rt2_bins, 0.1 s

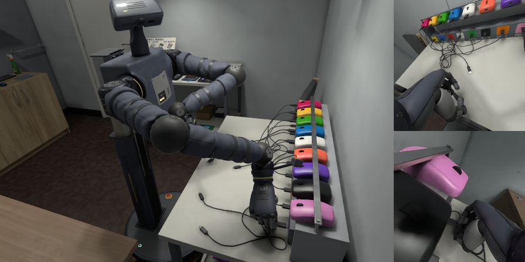R 614 -332 35, 26 -1 -97, -2 -100 0, 0, tips 18 37 106, 19 51 108, 7 45 64, -11 43 57, -22 41 52. L 324 -72 70, 10 -24 -97, -78 -63 8, 10, tips 17 -30 107, 18 -65 108, 6 -44 74, -10 -40 66, -21 -39 59. Base. Camera 599 -840 672, -32 80 -51, 94 33 -8

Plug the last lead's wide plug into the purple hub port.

0 129 128 128 128 128 128 254 128 129 128 128 127 127 128 128 128 128 128 128 128 128 128 128 128 128 128 128 128 229 128 128 128 128 128 128 128 128 128 128 128 128 128 128 128 128 128 128
